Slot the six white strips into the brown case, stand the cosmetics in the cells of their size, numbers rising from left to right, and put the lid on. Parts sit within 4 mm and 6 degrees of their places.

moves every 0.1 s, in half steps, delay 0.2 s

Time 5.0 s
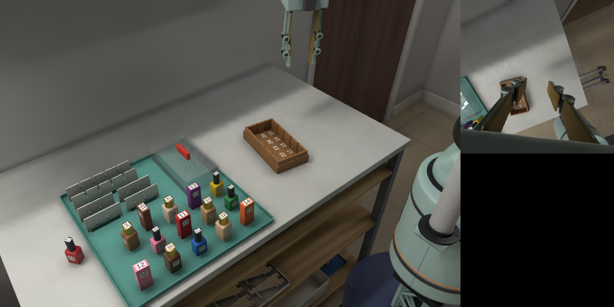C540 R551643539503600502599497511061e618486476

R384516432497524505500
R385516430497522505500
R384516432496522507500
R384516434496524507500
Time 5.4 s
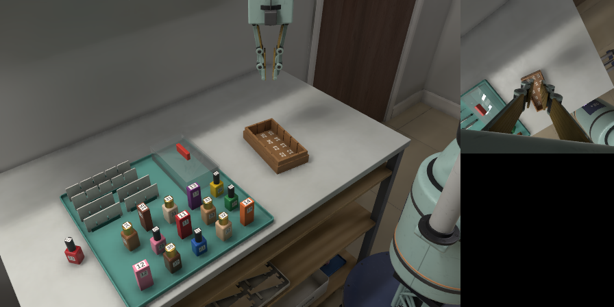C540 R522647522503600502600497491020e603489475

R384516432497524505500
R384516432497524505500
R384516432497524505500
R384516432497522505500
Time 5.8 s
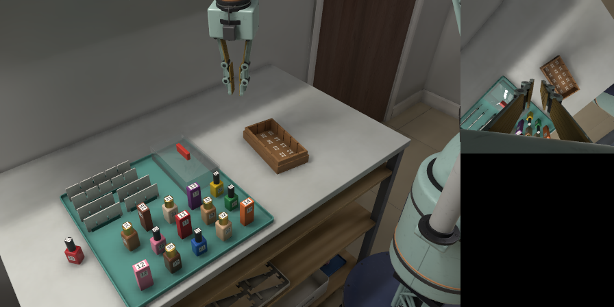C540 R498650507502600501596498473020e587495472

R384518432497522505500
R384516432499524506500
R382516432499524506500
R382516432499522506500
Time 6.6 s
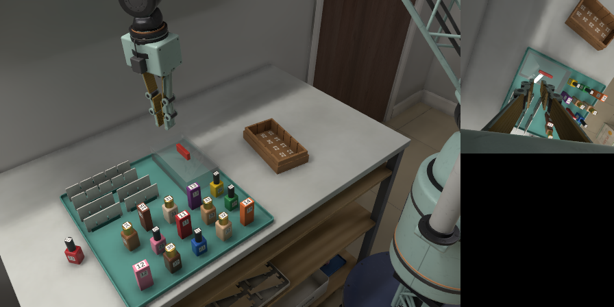C540 R448657476502600501581499441020e551515461

R384524434499522506500
R385532436499522506500
R397540441499520506500
R413552451499518506500
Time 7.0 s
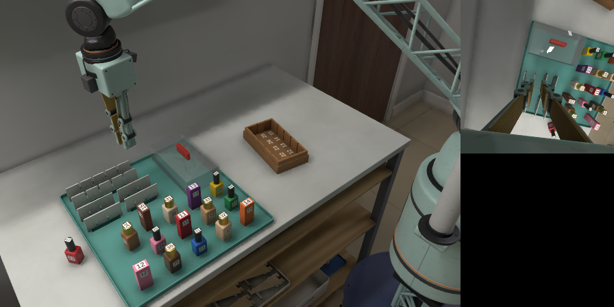C540 R426661463502600501571499429020e533531454

R446568469499510506500
R476576490499504506500
R494564501
R500544502
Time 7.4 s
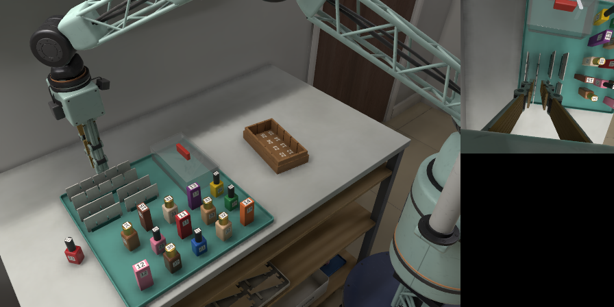C540 R408674452502600501561499421020e518549449

R501522502
R500508502
hold
hold
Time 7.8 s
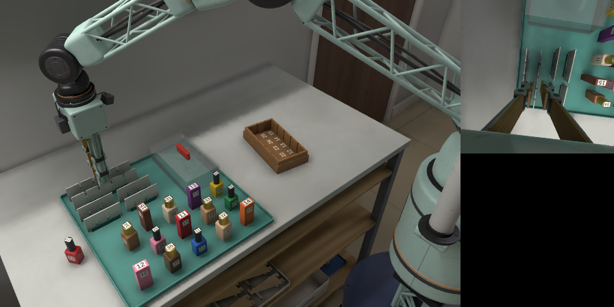C540 R408682452500600500561500421020e516552449

hold
R501528502
R501552504
R501546502
R502518500500500500480
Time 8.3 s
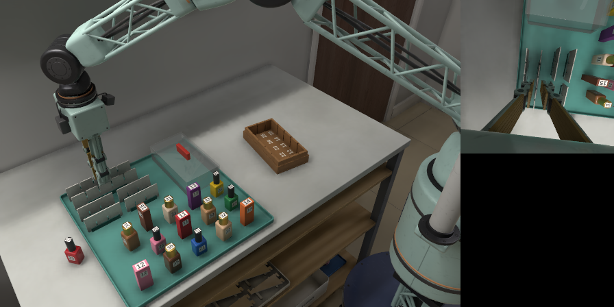C540 R407682452500600500561500421020e516552449

hold
hold
hold
hold
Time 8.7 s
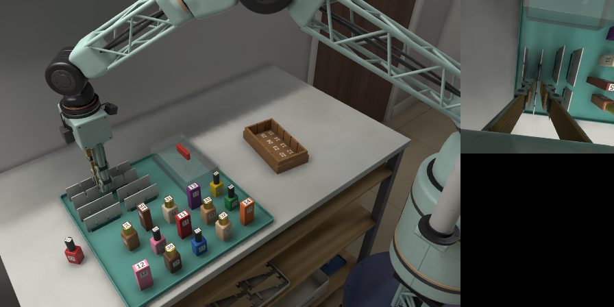C540 R408690453500600500561500421014e514555449

hold
R500496500
R500474500
R505444503500498500500
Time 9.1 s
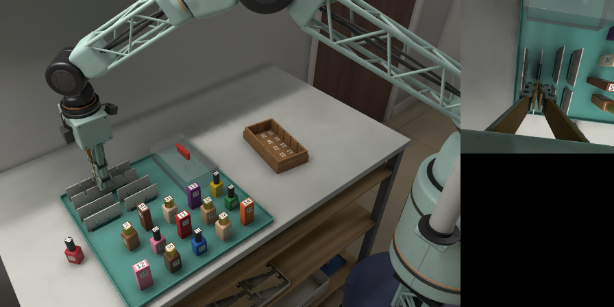C540 R408690453500600500561500421001e515555449

R530416513500490500500
R558406524500482500500
R590416535500474498500
R609442542501466496500
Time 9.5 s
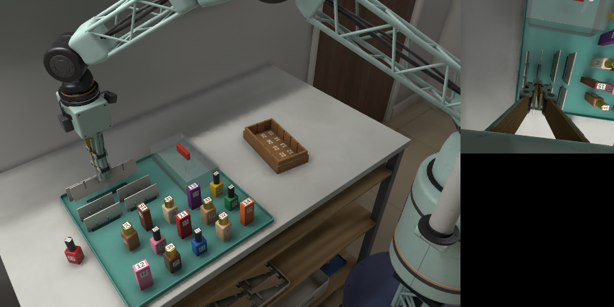C540 R410680454499600500564501423001e519548450

R621468547501462496500
R626480550501462494500
R627492552501460494500
R628498550502460492500
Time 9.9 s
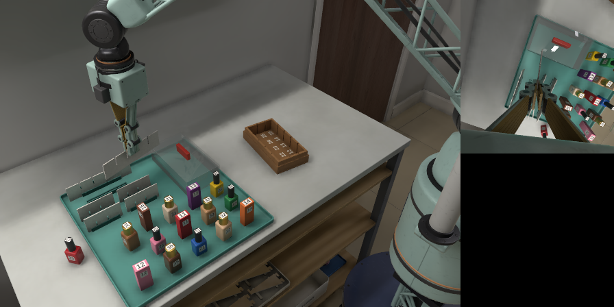C540 R433666463497600500580503440001e539525454

R628498550502460492500
R626500550501460494500
R628500550501460494500
R628500550503460495500
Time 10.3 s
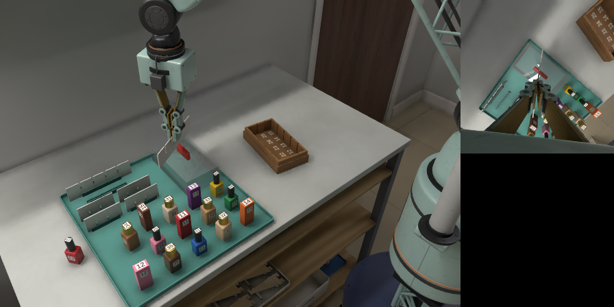C540 R457664472497600500593503464001e557510459

R628502550503460495500
R628502550504460493500
R628504550502460492500
R626506550502460492500
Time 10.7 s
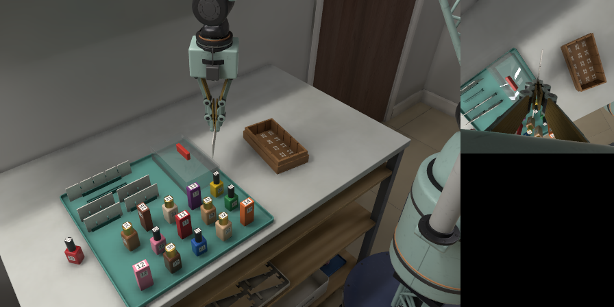C540 R489664485496600501600504498001e576499464

R626514552503460495500
R624522549503462495500
R607534541503468495500
R583546532504474493500
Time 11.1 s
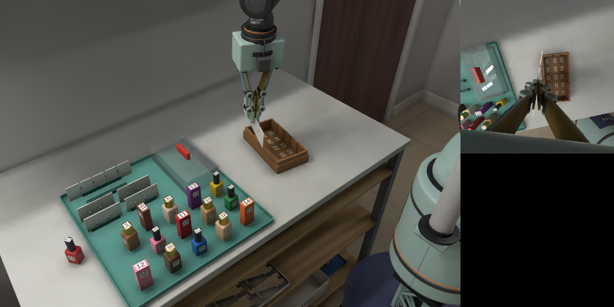C540 R513665495497600501597503525001e592492468

R547548519504484493500
R519540508
R502524500
R500510500
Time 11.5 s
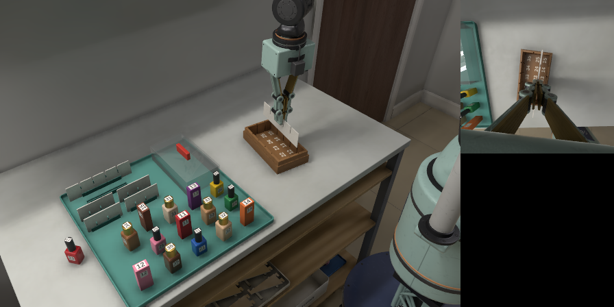C540 R534674503497600501588502547001e596492473

hold
R500500502
hold
hold
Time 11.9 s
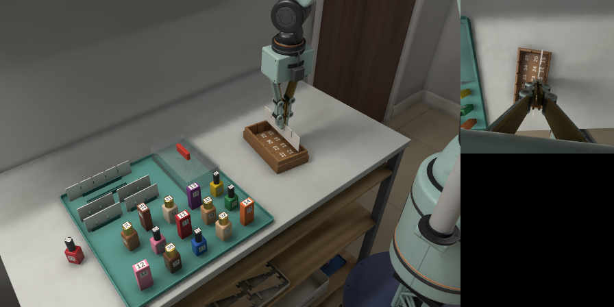C540 R535678504499600502588500547001e592493474

R500504500
R502508500
R502508500
R500506498
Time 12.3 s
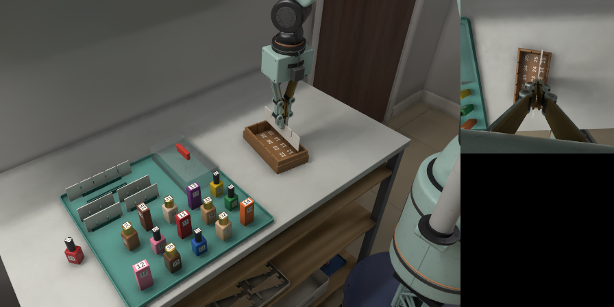C540 R535678504499600502588500547001e592493475

R502504500
hold
R500502500
R495502495
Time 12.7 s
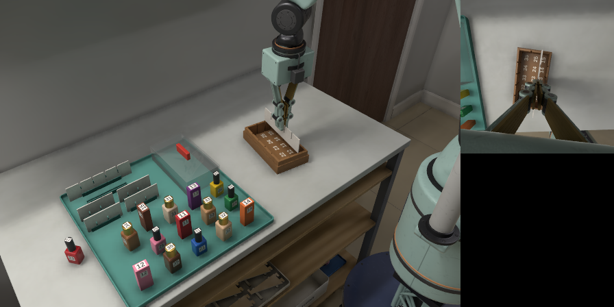C540 R535679504499600502588500547001e591494475

R497504495
R503504497
R506504499
R506502501
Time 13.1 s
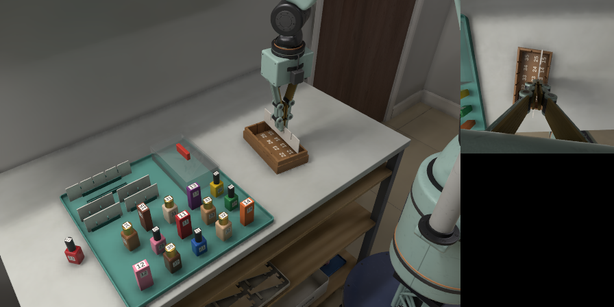C540 R535680503499600502588499547001e590494475

R500502500
R495502497
R496504499
R500506502
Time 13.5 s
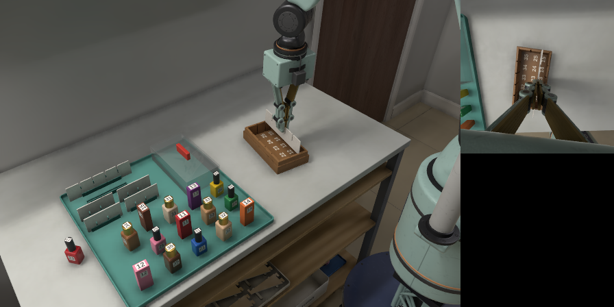C540 R536680503499600502588500547001e591494475

hold
R502500500
hold
hold
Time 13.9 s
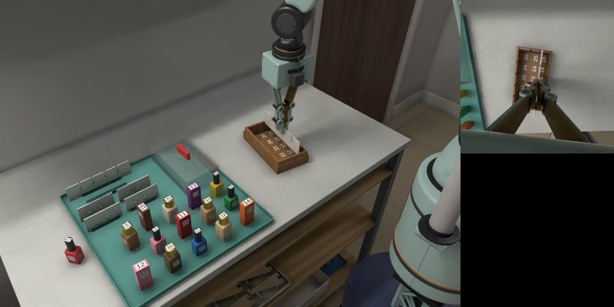C540 R535681503499600502588500547001e589495476

R500510500498498500500
R500518502
R500526502497500497500
R500528500
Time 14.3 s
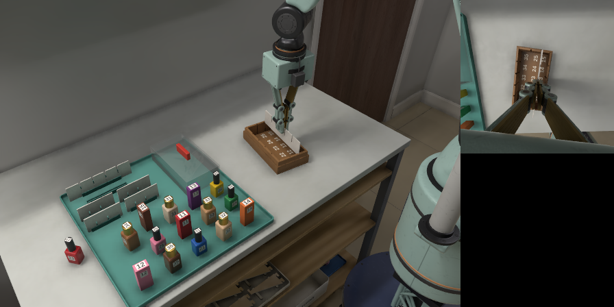C540 R535681503499600502588500547001e589495476

R498528501
R500522500
R500516500
R500510500
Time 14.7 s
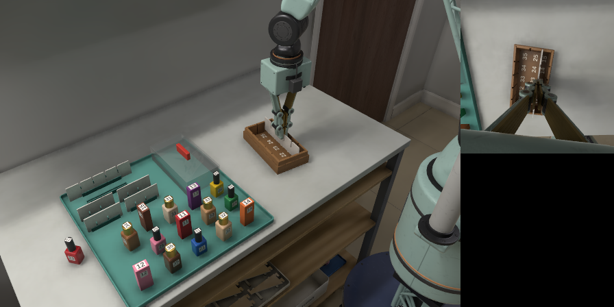C540 R535687503501600500588500547001e583498480

hold
hold
R500502500500500500510
R500502500500500500506
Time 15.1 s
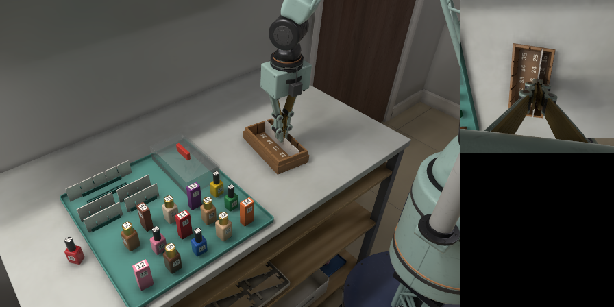C540 R535690503500600500588500547001e581499480

hold
hold
R500494500
R500470500
R498446500
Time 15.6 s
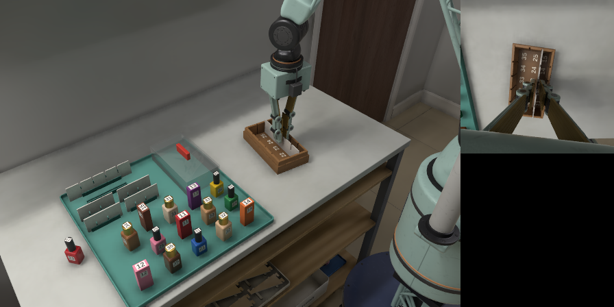C540 R535691503500600500588500547012e581500481

R491434496500504500500
R473438492500508500500
R437454479500518500500
R402472469498528500508
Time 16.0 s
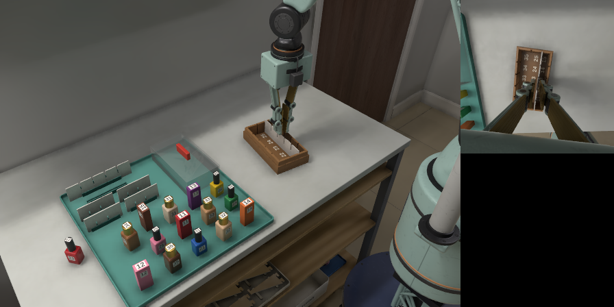C540 R534680503500600500589500546012e589495476

R381488464499534498500
R377494463498538500500
R374498460500538502500
R374500460499538504500
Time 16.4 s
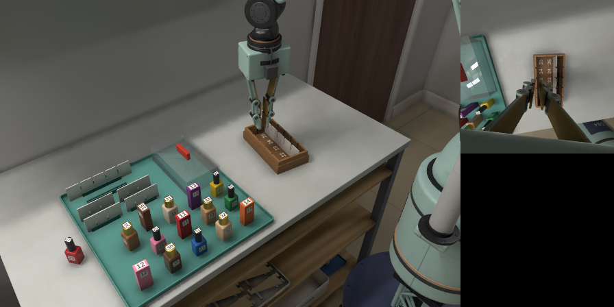C540 R516673497501600501596499528016e584496471

R374502460499536504500
R373504462499536506500
R374504460499538506500
R374502460499538506500
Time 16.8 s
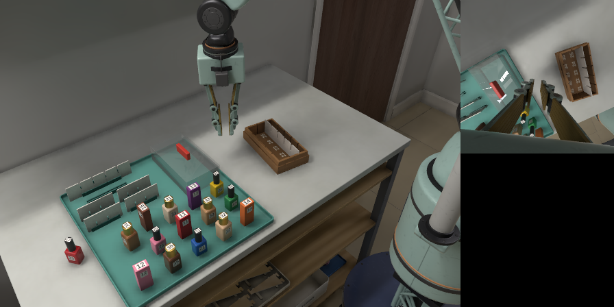C540 R492672490502600501600498503020e568504467

R374502460499536506500
R374504460499536506500
R374504460499538506500
R373504462499538506500
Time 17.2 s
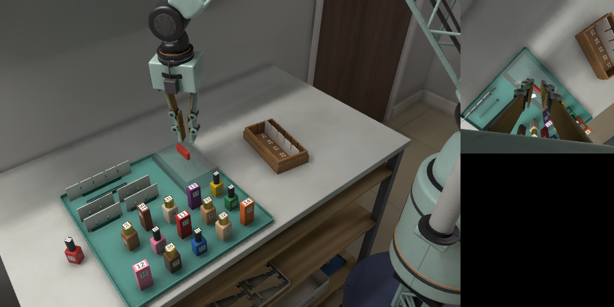C540 R461672480502600501596498471020e551515463

R373506462501538506500
R373510462501538504500
R374514460499536504500
R378520461499536506500
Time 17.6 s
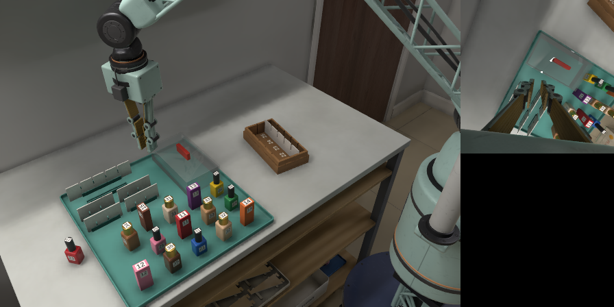C540 R434672471502600500584498445020e535530459

R393528467501532506500
R414536474501524506500
R448540486501514506500
R479536495499506506500
